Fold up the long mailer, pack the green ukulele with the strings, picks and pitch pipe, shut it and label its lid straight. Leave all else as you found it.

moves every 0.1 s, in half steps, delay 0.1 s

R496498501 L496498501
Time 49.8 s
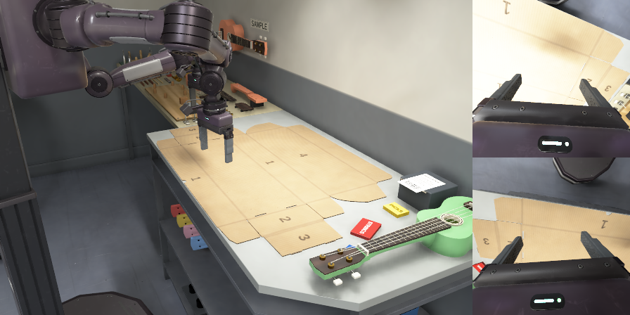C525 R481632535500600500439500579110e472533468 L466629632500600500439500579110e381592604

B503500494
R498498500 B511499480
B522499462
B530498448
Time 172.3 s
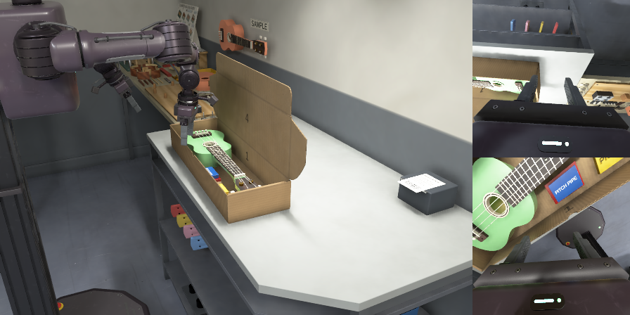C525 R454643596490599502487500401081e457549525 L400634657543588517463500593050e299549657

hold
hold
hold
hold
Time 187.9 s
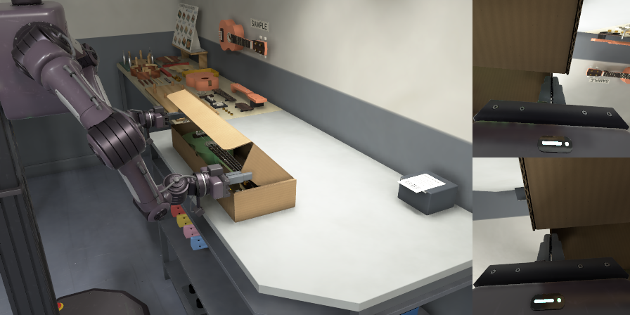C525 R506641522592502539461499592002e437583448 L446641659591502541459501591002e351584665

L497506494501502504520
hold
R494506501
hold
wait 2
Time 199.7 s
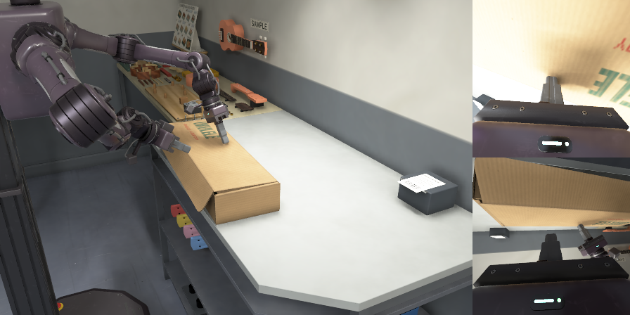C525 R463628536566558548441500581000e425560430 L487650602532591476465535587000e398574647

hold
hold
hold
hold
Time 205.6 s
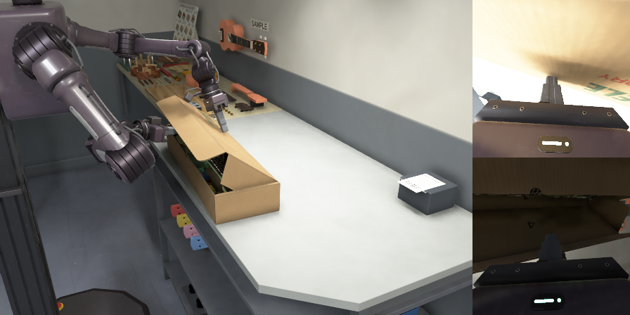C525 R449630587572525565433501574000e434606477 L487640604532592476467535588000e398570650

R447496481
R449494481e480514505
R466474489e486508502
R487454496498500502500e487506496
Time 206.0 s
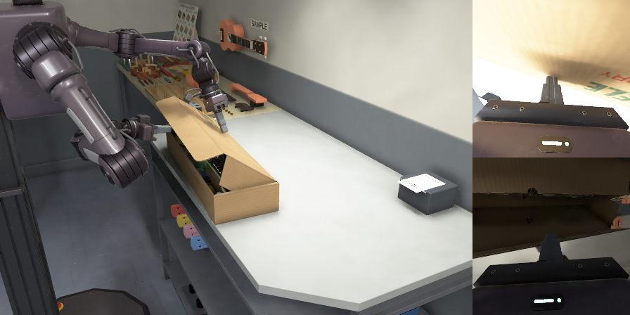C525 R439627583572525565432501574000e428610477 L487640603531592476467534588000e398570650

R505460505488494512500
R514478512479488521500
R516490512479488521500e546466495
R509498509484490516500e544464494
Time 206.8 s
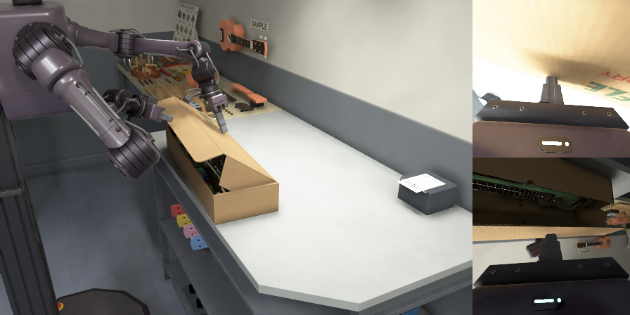C525 R444621587555553564424501565000e436602471 L487640603531592476467534588000e398570650

R499502496495498505500
R494500499
hold
hold
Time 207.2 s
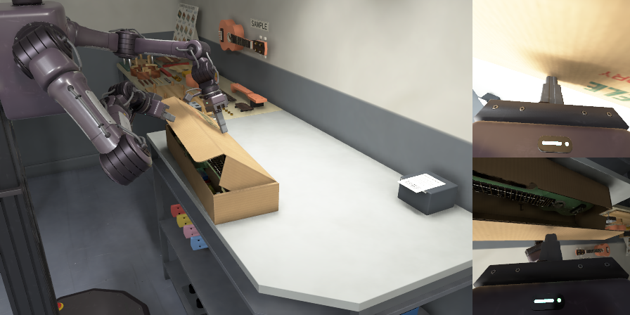C525 R444621587553558562423501564000e434603469 L487640603531592476467534588000e398570650

hold
hold
R494496501
hold
hold
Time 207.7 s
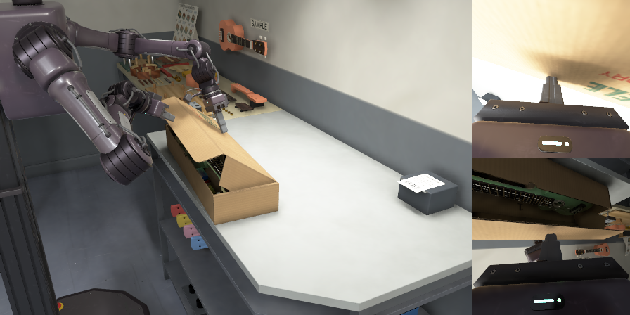C525 R444620587553558563423501564000e434603469 L487640603531592476467534588000e398570650

hold
R496514501
R498530502
R501538504
R507540505 L496502499
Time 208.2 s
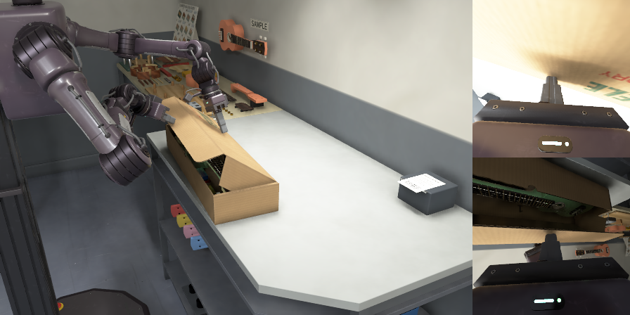C525 R444624588553558563423501564000e433604469 L487640603531592476467534588000e398570650

R515540506 L496502499
R521538507 L496502499
R528532510 L496504499
R532524512 L496504499
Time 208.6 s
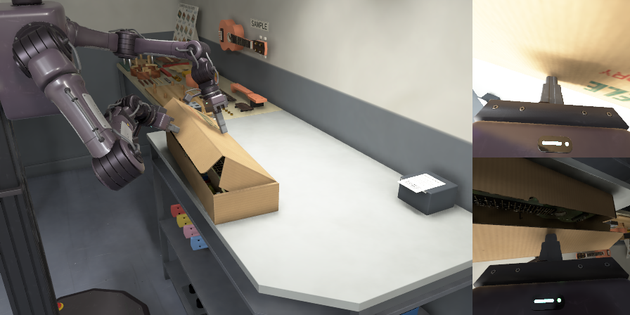C525 R448634590552558563423501564000e429606467 L486641603531592476467534588000e397571650

R532514512e501500504 L494504499
R530508510e505500507 L494506499
R527502508e503502508 L492508497e502498500
R523498507e501502508 L492510499
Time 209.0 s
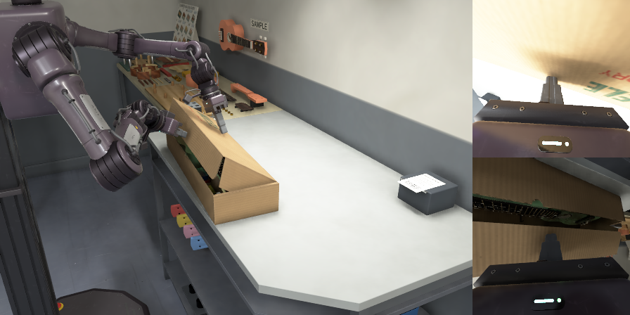C525 R454637592552558563423500563000e429606468 L486641603532592476467535588000e397570650

R517496506
hold
hold
R506512501 L487518496
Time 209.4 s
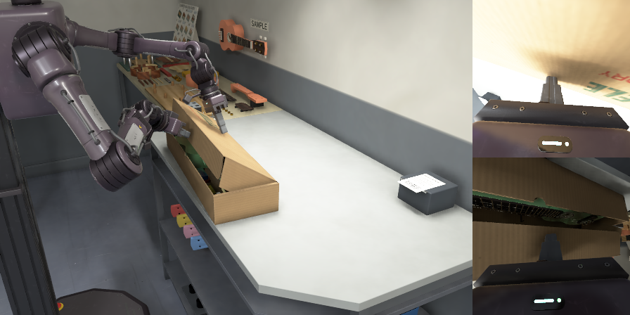C525 R455637592552558563423500563000e428606468 L486641603532592476467535588000e397570651

R504526499 L485524494
R500530498 L483526494
R495528497 L485528496
R491524495 L485528496
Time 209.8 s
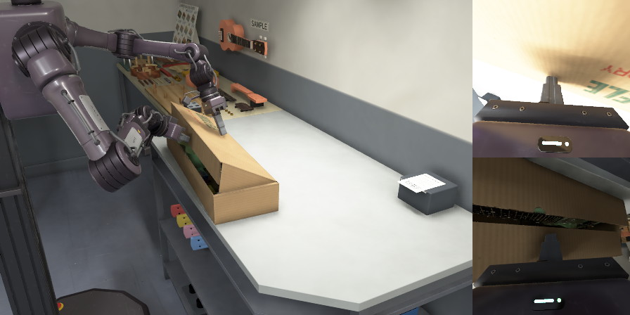C525 R454642592552558563423500563000e428607468 L486642603533591476467535588000e396571651

R491518495 L488528498
R500508498 L490524497
hold
L492520499
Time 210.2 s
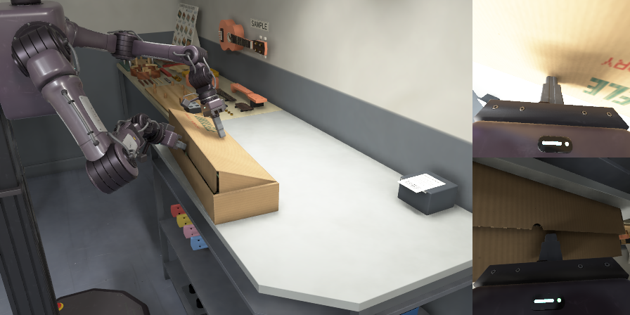C525 R451648591552558563423500563000e426608468 L485644603532591476467535588000e396572651

hold
R506492501
R502492498 L492524499
R495488491 L492526497
R493474467 L492530497
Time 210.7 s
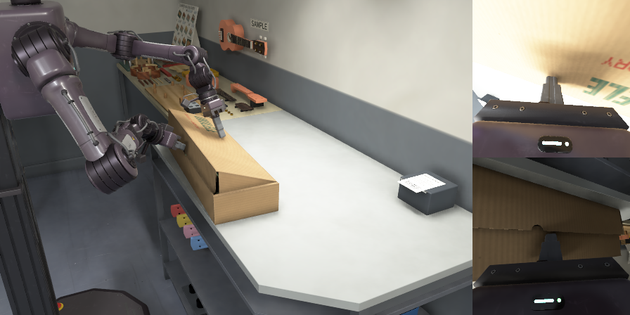C525 R450647590552558563423501563000e426608467 L484645603532591475467535588000e396572651

R495460438e504466443 L492530499
R502456417500508500500e504454431 L496518501
R519452408500516500500 L498512500
R537452404500520500500 L500518500
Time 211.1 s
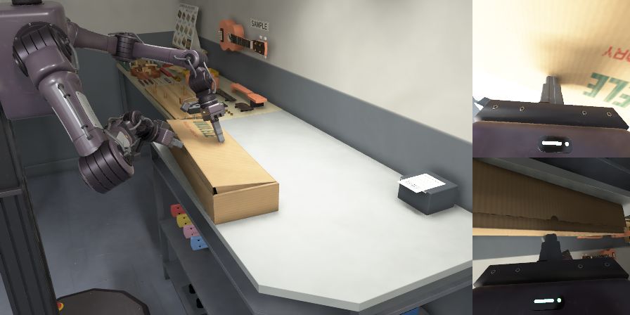C525 R452638573556558559427500568000e426598453 L484648602531592475467535588000e396574650

R550454400500524500500 L500522502
R556454399500526498500 L500518502
R551456406500524498500 L500516502
R530472443500514500500 L502518502
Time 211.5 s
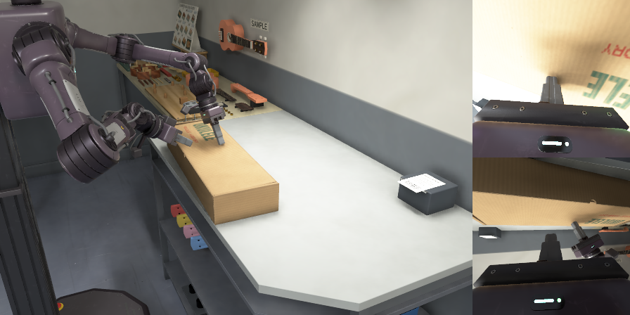C525 R464628551566558548441501580000e424581437 L484651602531592475467534588000e396575650

R510490482 L502522502
hold
hold
hold
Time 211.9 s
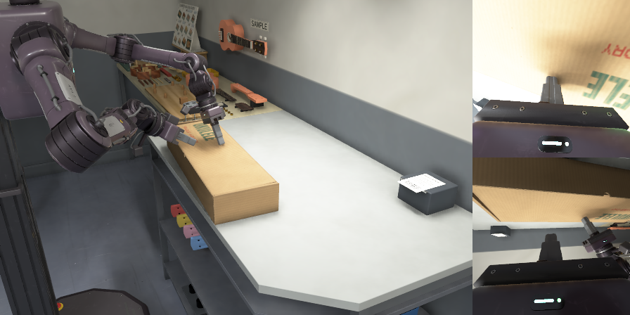C525 R465626548567558547442501581000e424578435 L484651602531592475467535588000e396575649

R500502502
hold
hold
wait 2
R502500500
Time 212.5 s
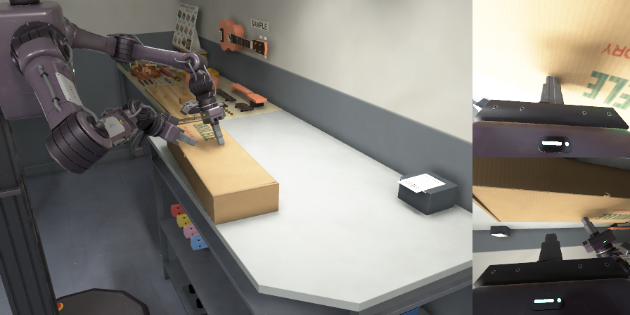C525 R465627548567558547442501581000e424579435 L484651602530592475467535588000e396575649

R506500501
R506502501
hold
hold
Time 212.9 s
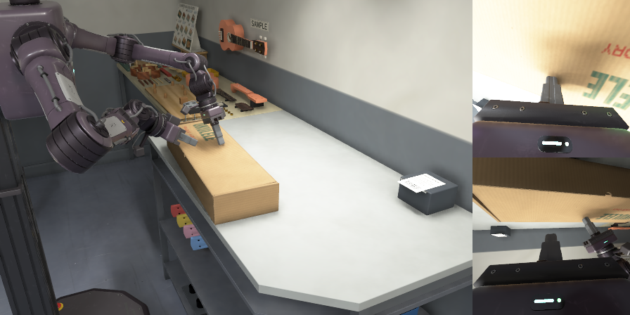C525 R465627548567558547442501581000e424579435 L484651602530592475467535588000e396575649

R534506457483498494530 L502470502
R568512413466496491500 L499422504
R578514394460496490500 L484402512504498497500e486458530
R571512393460496488500 L457420522508498497540e473462538
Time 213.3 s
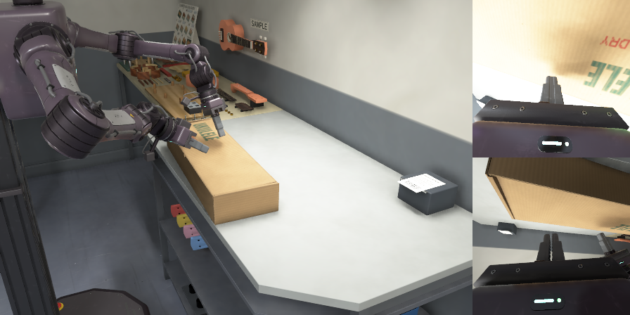C525 R476629536569562539441517579010e424569431 L484641603530592476467534588000e396572651

R568510395460496488500 L427454543509498495540
R572510397458496488500 L408482560511498494540
R576512400458496488500 L401500567514498496540
R578512400460496488500 L401504567514498496540
